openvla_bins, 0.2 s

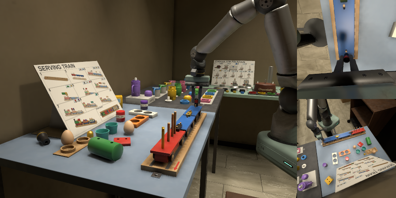R 233 7 1123, -1 98 20, -95 -7 31, 18. Camera 318, 1 -98 -20

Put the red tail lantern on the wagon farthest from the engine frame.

128 128 128 128 128 128 27
